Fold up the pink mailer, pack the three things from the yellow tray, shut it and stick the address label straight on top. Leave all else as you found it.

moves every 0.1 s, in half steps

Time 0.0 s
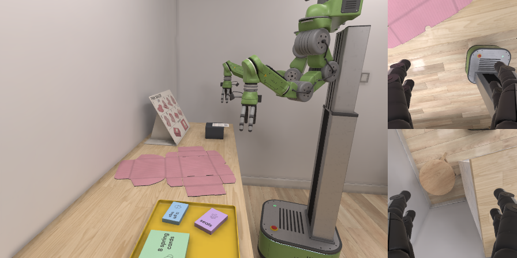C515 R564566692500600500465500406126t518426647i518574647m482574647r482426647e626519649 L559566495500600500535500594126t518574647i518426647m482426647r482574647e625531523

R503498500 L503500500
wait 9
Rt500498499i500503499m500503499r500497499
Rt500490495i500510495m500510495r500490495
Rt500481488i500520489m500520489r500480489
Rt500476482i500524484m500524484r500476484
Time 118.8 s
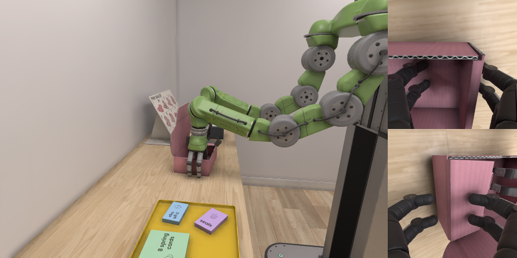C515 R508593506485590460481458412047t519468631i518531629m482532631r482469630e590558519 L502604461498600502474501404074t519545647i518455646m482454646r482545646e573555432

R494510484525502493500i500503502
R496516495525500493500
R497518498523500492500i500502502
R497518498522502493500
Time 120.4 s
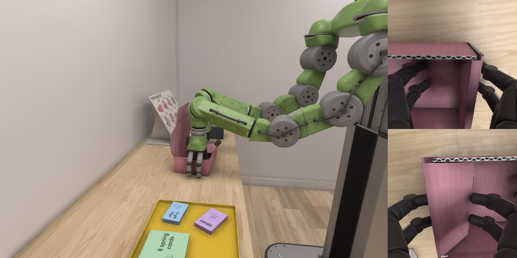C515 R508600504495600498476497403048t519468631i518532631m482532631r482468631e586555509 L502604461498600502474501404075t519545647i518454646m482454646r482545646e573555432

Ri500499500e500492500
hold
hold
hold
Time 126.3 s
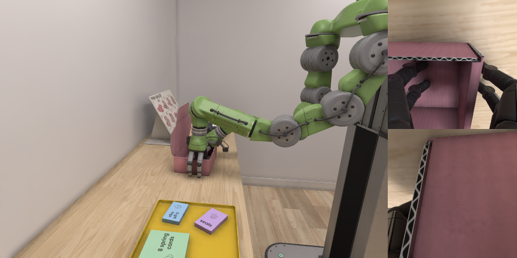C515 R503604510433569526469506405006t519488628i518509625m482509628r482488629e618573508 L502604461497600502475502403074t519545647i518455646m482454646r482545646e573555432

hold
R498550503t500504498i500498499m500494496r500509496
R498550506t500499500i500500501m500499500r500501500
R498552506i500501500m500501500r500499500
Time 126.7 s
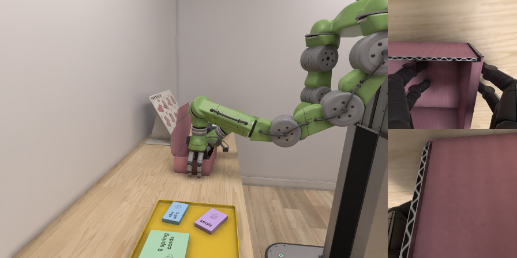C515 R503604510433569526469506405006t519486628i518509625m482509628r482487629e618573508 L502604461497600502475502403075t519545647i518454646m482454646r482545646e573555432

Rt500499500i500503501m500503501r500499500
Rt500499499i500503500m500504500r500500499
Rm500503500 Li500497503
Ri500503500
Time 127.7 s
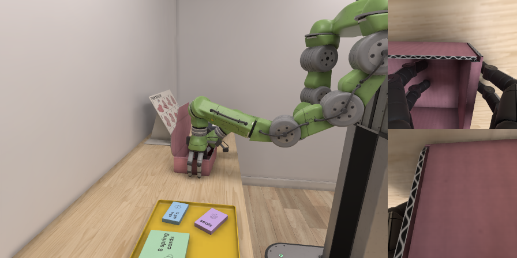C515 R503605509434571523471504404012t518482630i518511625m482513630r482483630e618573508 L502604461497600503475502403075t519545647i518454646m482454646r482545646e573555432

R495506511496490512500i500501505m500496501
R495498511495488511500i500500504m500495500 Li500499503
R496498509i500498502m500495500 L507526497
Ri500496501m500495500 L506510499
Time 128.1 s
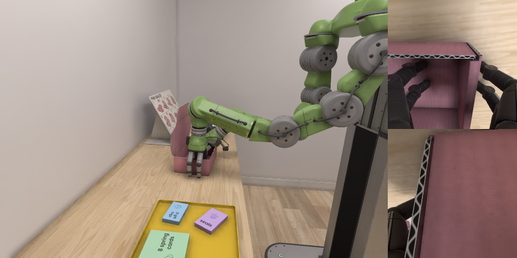C515 R502603509431569520474501404012t519482631i518511630m482508631r482482631e620574509 L502604461498600502475502403075t519545647i518453647m482454646r482545646e574555432

Ri500495500m500500499 L506498499
Ri500495500m500501500 L503482500i500500502
Rt500504499i500498498m500496498r500503499 L502450501i500502500
R504506501t500507497i500493495m500490495r500509496 L502422504i500503499
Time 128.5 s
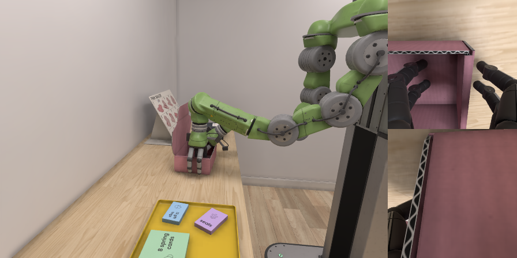C515 R502603510430569518475501403008t519483630i518507631m482507631r482482631e621574509 L502599461497600498475498403076t519545647i518453649m482454646r482545646e574554433

R510506482499494504500t500510495i500489491m500486491r500514493 L503422502i500502498
R517508461500492503500t500510495i500488492m500486491r500514493 L503436500i500501498
R524508444500490503500i500490493r500512493 L508462486
R527506436499488502500 L515486471
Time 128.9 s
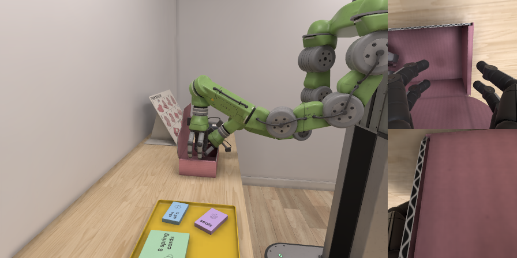C515 R504603504429569515479501402005t519484630i518505629m482506630r482485630e624574509 L502585461496600498475497403074t519545647i518455647m482454646r482545646e573548434

R525506439498490503500 L520500465
R519506448499492504500 L517500468
R512506469 L511500481
R505506489
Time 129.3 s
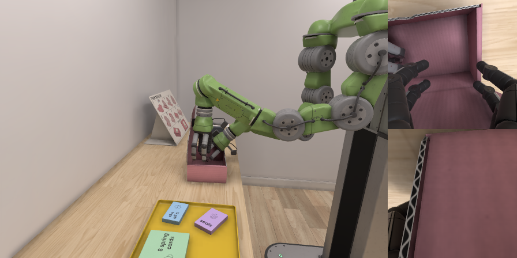C515 R509603492428569510487501401004t519484631i518505629m482506630r482485630e626574508 L506585454496600498475497403074t519545647i518455647m482454646r482545646e576549430

hold
hold
L501500498
Rt499510494i500491494
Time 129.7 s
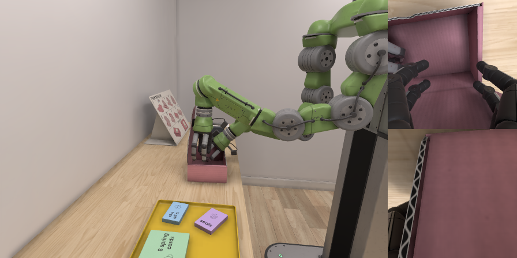C515 R509603492428569510487501401005t519484630i518505629m482506630r482485630e626574508 L506585454496600497475496403074t519545647i518455647m482454646r482545646e576549430

L502500497
L505498496
L505498496
hold
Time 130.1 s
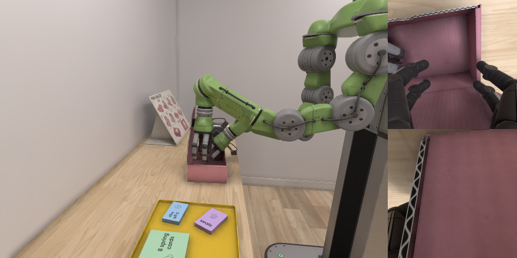C515 R509603492428569510487501401004t518484630i518505629m482506630r482485630e626574508 L507585454496600497475496403074t519545647i518455647m482454646r482545646e577549430

hold
R500518503503500502500t501508495i500493496m500488492r500510495e500518500
R498530506506500502500t500503498i500497498m500495497r500504498
R498534506t500499500i500500501m500500501r500500501
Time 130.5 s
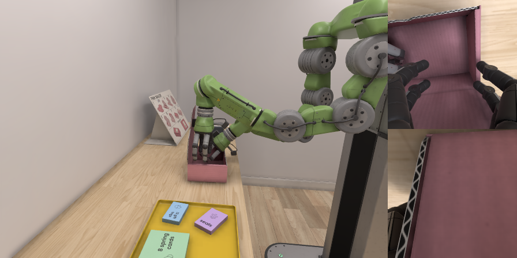C515 R509604492428568511487503401005t518485630i518506629m482505629r482484630e625576508 L507585453496600497475497403074t519545647i518455647m482454646r482545646e577550430

R498534506502500501500t500498501i500501500m500502501r500499500
R498532506t500498501i500502501m500503501r500499500
R500530507t500498500i500503501m500503500r500499499
R503514507t500495500i500508503m500506500r500496500
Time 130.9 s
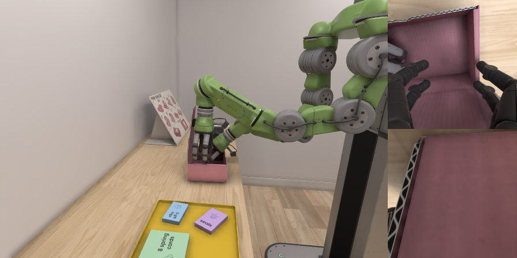C515 R508605492429569513486504401007t518482631i518505626m482508630r482482630e625576508 L507585453496600498475497403074t519545647i518455647m482454646r482545646e576550430

R503498507t500490500i500521504m500516500r500489500
R501486506t500492501i500526504m500516500
R500478503t500497501i500525503r500494500
R503482500t500501500i500509501r500501500
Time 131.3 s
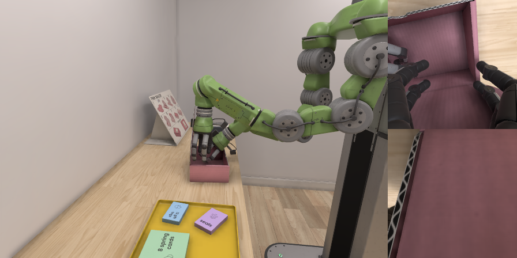C515 R508603493428569512487504401039t518473631i518528630m482523630r482472630e625576508 L506585454496600497475496403074t519545647i518455647m482454646r482545646e577550430

Ri500498500
Ri500494500
Ri500495500
hold
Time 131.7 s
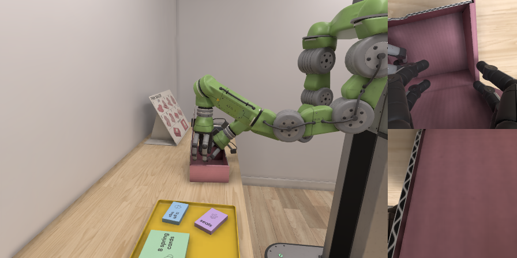C515 R508602493428568512487504401036t518475631i518526631m482525630r482475630e625576508 L507585453496600497475497403074t519545647i518455647m482454646r482545646e577550430

hold
R501496498
R504494498 L502498501
R504494498
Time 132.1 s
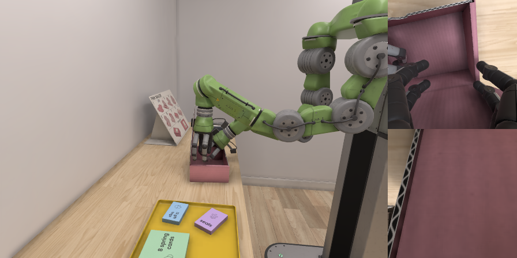C515 R508601493428568512487504401035t518475631i518525631m482525630r482475630e625576508 L506585454496600497475497403074t519545647i518455647m482454646r482545646e577550430

hold
L503500500
hold
L503498500
R503490500e498490499 L503490500e499492502
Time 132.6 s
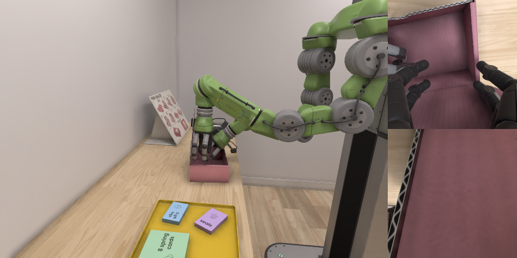C515 R508601493428568512487504401035t518475631i518525631m482525630r482475630e625576508 L506585454496600497475497403074t519545647i518455647m482454646r482545646e577550430

R503474500e498474499 L503476500e499476502
R503460500e498460499 L503458500e499460502
R503452500e498454499 L503450500e497454500
R503448500e496454499 L503448500e497450500
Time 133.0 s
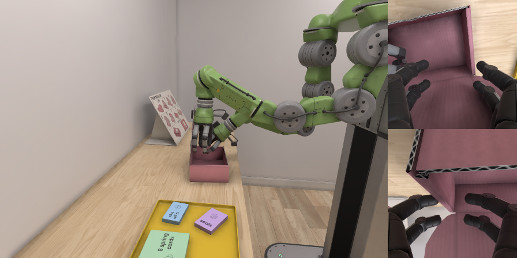C515 R508591493428568512487504401035t518475631i518525631m482525630r482475630e625568508 L507575454496600497475496403074t519545647i518455647m482454646r482545646e577542430

R503454500e497454500 L502452501e497452500
R500464500e500456500 L502462501e499462502
R500478500e500472500 L503478500e500478500
L501492498
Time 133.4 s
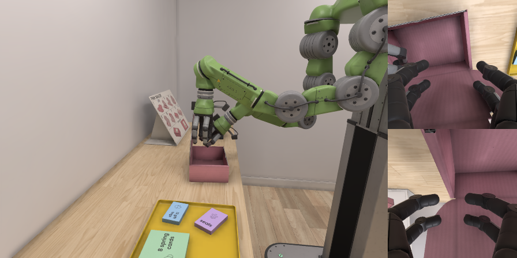C515 R508585493428568512487504401035t518475631i518525631m482525630r482475630e625560508 L507569454496600497475497403074t519545647i518455647m482454646r482545646e577534430

hold
hold
R503498500 L503498500
hold
hold
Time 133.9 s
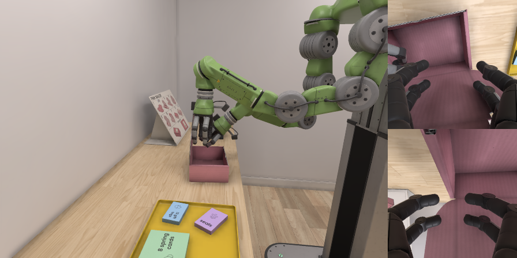C515 R508585493428568512487504401035t518475631i518525631m482525630r482475630e626560508 L507569454496600497475496403074t519545647i518455647m482454646r482545646e577534430

B500501500
B500503500
B500505500
B500507500
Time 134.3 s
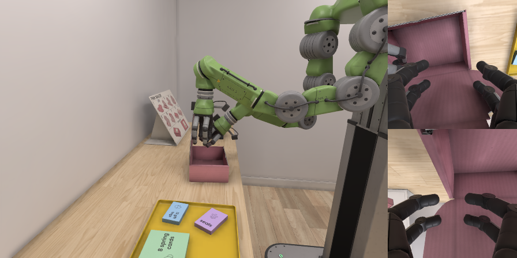C515 R508585492428568512487503401035t518475631i518525631m482525630r482475630e625560507 L506569453496600497475496403074t519545647i518455647m482454646r482545646e577534429

B500508500
B500509500
B500510500
B501510499
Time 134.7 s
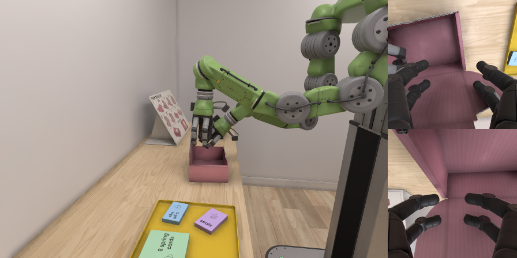C515 R508585488428568512487504401035t518475631i518525631m482525630r482475630e625560503 L506569449496600497475496403074t519545647i518455647m482454646r482545646e576534425

B501510499
B500510500
B500509500
B500508500
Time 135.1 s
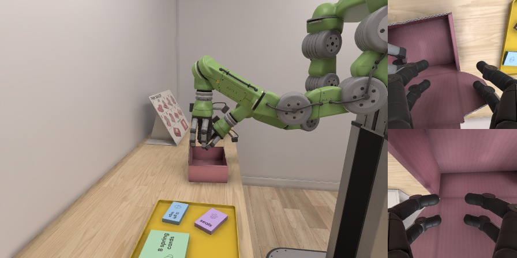C515 R507585484428568512487504401035t518475631i518525631m482525630r482475630e624560499 L505569445496600497475497403074t519545647i518455647m482454646r482545646e575534421

B500507500
B500506500
B500505500
B500503500
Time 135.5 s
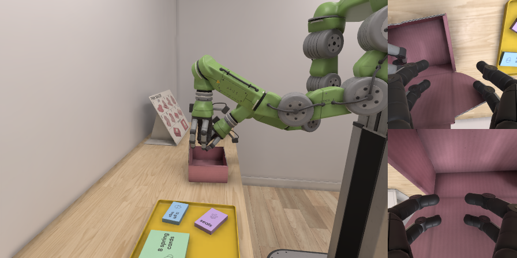C515 R507585481428568512487504401035t518475631i518525631m482525630r482475630e624560496 L505569442496600497475497403074t519545647i518455647m482454646r482545646e575534418

hold
hold
hold
R506488512502492497500 L513504482
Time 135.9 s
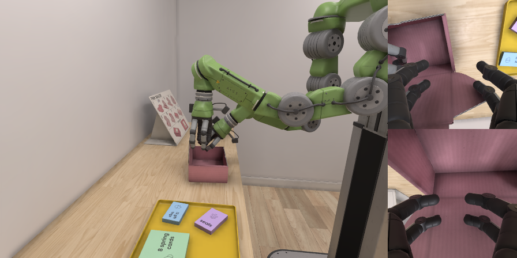C515 R507585481428568512487504401035t518475631i518525631m482525630r482475630e624560496 L505569442496600497475496403074t519545647i518455647m482454646r482545646e575534418

R513476524506484495500e500500503 L523510460500498500500e526506477
R517468531507480493500e505498506 L530516443e536506469
R521462536507476493500e502498504 L536520435501498498500e543502466
R521458544510472490500e500502503 L540522425501496498500e548506463
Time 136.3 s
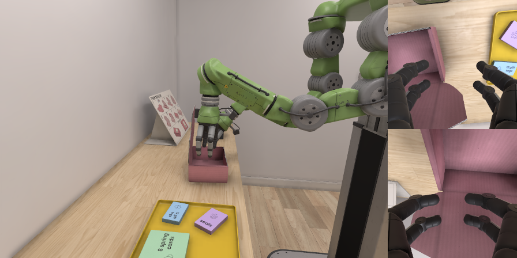C515 R510579487430571505502509400034t518475631i518525631m482525630r482475630e626560498 L511572431496600498476497403074t519545647i518455647m482454646r482545646e583535412

R522456549511470488500e491502503 L540524418501496498500e547514464
R523452550509468487500 L523524414500496497500
R523452550509468487500 L503522412500496497500
R521452551512468486500 L479520415500496500500
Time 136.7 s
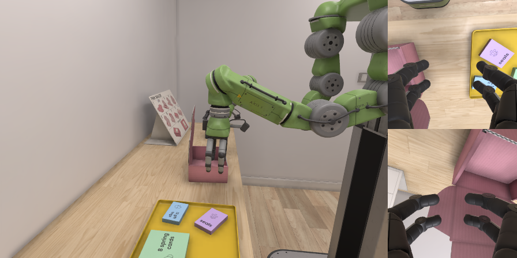C515 R515569498436577494527515405034t518475631i518525631m482525630r482475630e622558499 L516577412498600499479498402074t519545647i518455647m482454646r482545646e590538404

R522454549512468486500 L459518415498496499500
R522454549512468486500 L451514417498496499500
R522454549511468488500 L450512419
R518454547511468488500 L450512419500498500500
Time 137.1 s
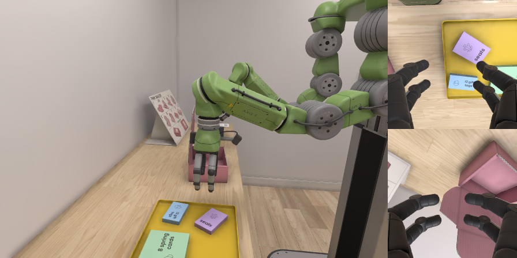C515 R520559509446583486551519416034t518475631i518525631m482525630r482475630e613553503 L506581393499600499482499402074t519545647i518455647m482454646r482545646e581537398

R513460541512468486500 L450512419500496500500
R497472525512468486500 L450512419
R480484508512468486500 L450512419499498502500
R471490499511468488500 L450512419499496502500
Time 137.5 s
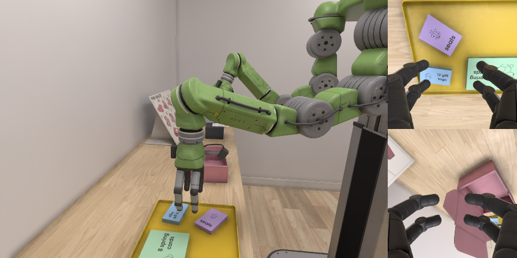C515 R519553514459589481572519433034t518475631i518525631m482525630r482475630e603544508 L494585375500600500484500401074t519545647i518455647m482454646r482545646e569533390

R469492495511468488500 L450512421499496502500
R469492493511468488500 L456510430
R470490494512468489500e464432499 L462508439499498502500e475484483
R471490497511468491500 L469506449
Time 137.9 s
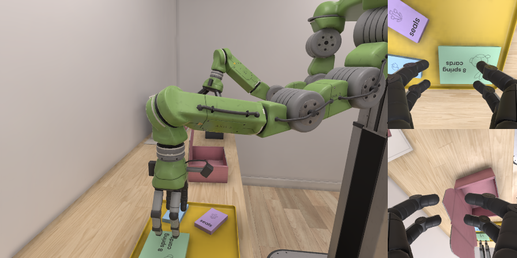C515 R512551513472594481587516454034t518475631i518525631m482525630r482475630e594532509 L484588359500600500486500401074t519545647i518455647m482455646r482545646e559528382

R472492495510468490500 L477502462500498500500
R469494495510470490500 L488500482
R469494495510470490500 L497498498
R473494496508472491500
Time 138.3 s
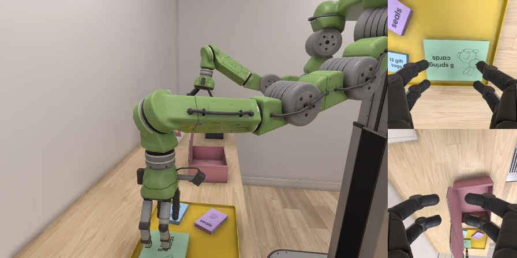C515 R505550511485597482597511478034t518475631i518525631m482525630r482475630e584521509 L481589354500600500487500401074t519545647i518455647m482455646r482545646e554523378

R480492498508476491500 L503496502
R484494499507480493500
R487494498505484496500
hold
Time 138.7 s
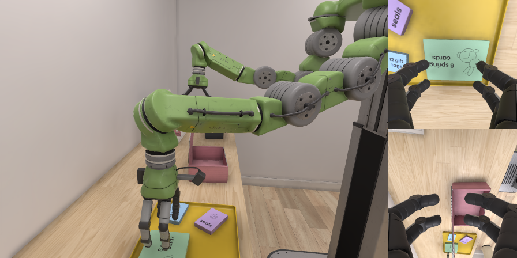C515 R501549511494599486600506495034t518475631i518525631m482525630r482475630e577513508 L481588354500600500487500401074t519545647i518455647m482455646r482545646e555523379

R500498500
hold
hold
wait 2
R504498501
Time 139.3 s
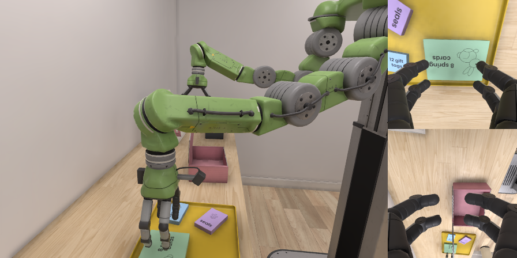C515 R500549510493599486600506495034t518475631i518525631m482525630r482475630e577513508 L481588354500600500487500401074t519545647i518455647m482455646r482545646e555523379

R506498502
L503496502
hold
hold
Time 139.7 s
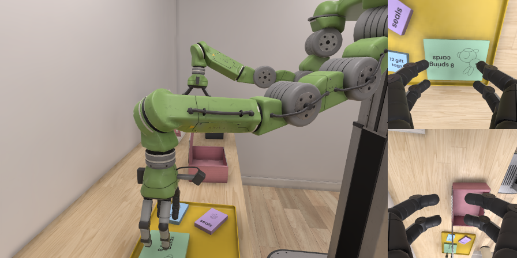C515 R501549511493599486600506495034t518475631i518525631m482525630r482475630e577514508 L481588354500600500487500401074t519545647i518455647m482455646r482545646e555523379

hold
Lt500503500i500497500m500497500r500504500
Lt500518500i500482500m500483500r500518500
Lt500538494i500461494m500462494r500538494
Lt500546483i500452485m500453485r500545486
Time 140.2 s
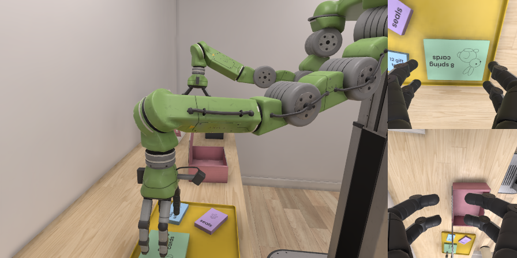C515 R501549511493599486600506495034t518475631i518525631m482525630r482475630e577514508 L481588354500600500487500401126t519573645i518429645m482429645r482570645e555523379

Lt500536481i500460481m500460482r500540482
Lt500520486i500477486
Lr500512492
hold
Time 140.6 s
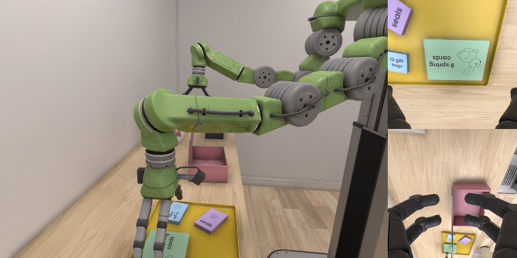C515 R501549511493599486600506495034t518475631i518525631m482525630r482475630e577514508 L481588354500600500487500401126t519600628i518398629m482398629r482601629e555523379

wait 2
Rt500499502i500502502m500502502r500498502
Rt500489511i500512511m500512511r500488511
Rt500475516i500530517m500530517r500470517
Rt500461513i500537514m500537514r500463514
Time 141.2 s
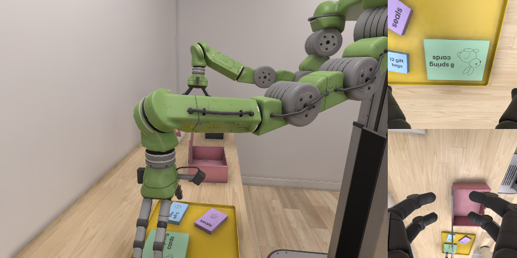C515 R501549511493599486600506495048t518468638i518533638m482532637r482467637e577514508 L481588354500600500487500401126t519601627i518397629m482398629r482602629e555523379

Rt501463505i500531506m500532506r500469506
Ri500521499m500521500r500479500
Rm500511499
Rt500497499m500505499r500495499
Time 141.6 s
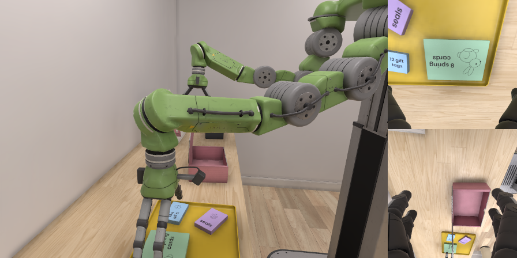C515 R501549511493599486600506495126t519427647i518572647m482572647r482427647e577514508 L481588354500600500487500401126t519601627i518397629m482398629r482602629e555523379

hold
Rt500509500i500494500m500494500r500506500 L503502502t500495504i500507504m500506504r500493504
Rt500514500i500488500m500489500r500511500 L504508501t500489509i500513508m500512508r500487508
Ri500488500m500489500r500511500 L504512501t500489509i500512507m500513508r500487508
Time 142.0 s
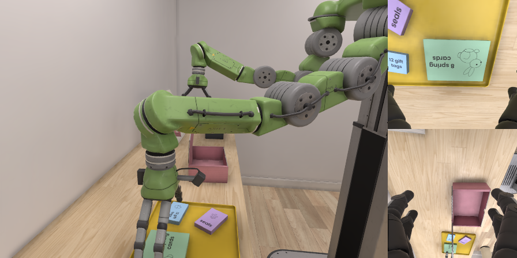C515 R501549511493599486600506495116t519434647i518567647m482568647r482433647e577514508 L481589354500600500487500401126t519596631i518404633m482403632r482596633e555523379

Rt500508500i500489500m500490500r500511500 L504514501t500488509i500512507m500512507r500489507
Rt500505500i500488500m500489500r500511500 L504518501t500498501i500502501m500501500r500497501
Rt500504500i500488500m500489500r500511500 L504520501t500494503i500508504m500506503r500492504
Rt500505500i500488500m500489500r500511500 L504522501t500498502i500503502m500503502r500498502
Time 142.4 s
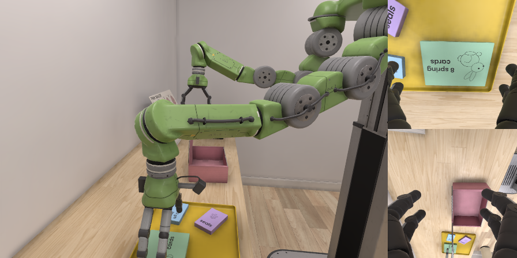C515 R501549511493599486600506495093t519444647i518552647m482554647r482446647e577514508 L481594354500600500487500401126t519587638i518413638m482412637r482586638e555524378

Rt500506500i500488500m500489500r500511500 L504522501t500499501r500498501
Rt500508500i500488500m500489500r500511500 L504522501t500497502i500506503m500507504r500494503
Rt500508500i500488500m500489500r500511500 L504520501t500501500i500498499m500498499r500502499
Rt500509500i500488500m500489500r500511500 L504516501t500497501i500502501m500502501r500498501
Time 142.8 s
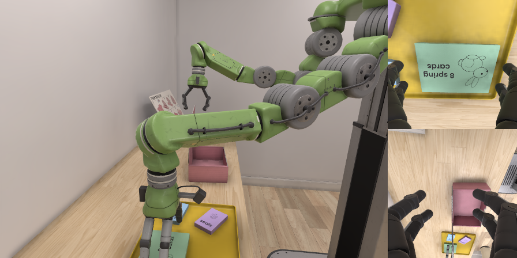C515 R501549511493599486600506495070t519452647i518538647m482541647r482459647e577514508 L482599353500600500487500401126t519584640i518418641m482418641r482582641e554525378

Rt500509500i500488500m500488500r500512500 L503512502t500501500i500497499m500498499r500503499
Rt500509500i500495500m500488500r500512500 L503510502t500498501i500501501m500502502r500499501
Rt500510500i500495500m500494500r500506500 L504508501t500495503i500506503m500507504r500494503
Rt500512500i500496500m500494500r500506500 L505506503t500501500i500499500m500499500r500501500
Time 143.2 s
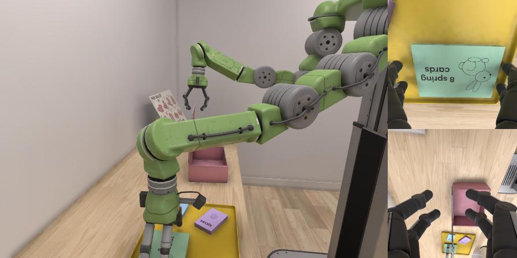C515 R501549511493599486600506495049t519463647i518529647m482529647r482472647e577514508 L482602353500600500487500401126t519582641i518418641m482418642r482582641e554525378

Ri500499500m500498500r500502500 L504502508i500498499
Rt500503499i500493498m500491498r500509498 L504500512t500503498
Rt500502500i500499500m500498500r500501500 L504500512t500501499r500502499
Rt500502499i500498499m500497499r500503499 L506502509
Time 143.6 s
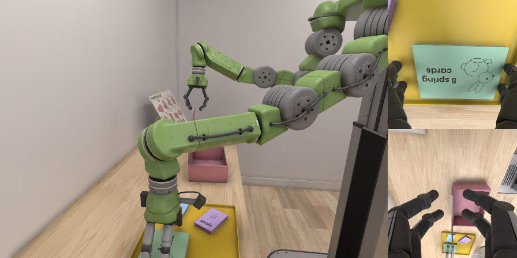C515 R501549511493599486600506495037t519471646i518524646m482524646r482477646e577514508 L481603355500600499487499401126t519585640i518416640m482416641r482585640e554525379

Rt500506499i500495499m500495499r500505499 L505504506
Rt499500500i500501500m500501500r500499500 L505506503
Rt500502499i500496499m500497499r500503499 L504508501r500498501
Rt500500501i500503501m500504501r500496501 L504508501t499497501
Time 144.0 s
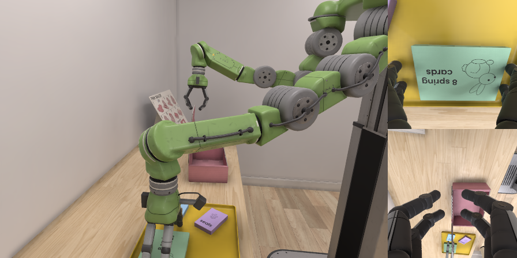C515 R501549511493599486600506495032t518474646i518522646m482522646r482479646e577514508 L482604355500600499487499401126t519587639i518416640m482416641r482587639e554526379

hold
Rr500496501 Lt500499501
hold
Rm500501500
hold
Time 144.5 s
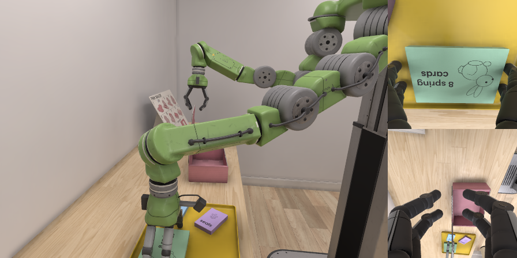C515 R501549511493599486600506495033t518475647i518524646m482525647r482475647e577514508 L482605355500600500487500401126t518584641i518416640m482416641r482585640e554526379

hold
hold
L506496502
hold
hold
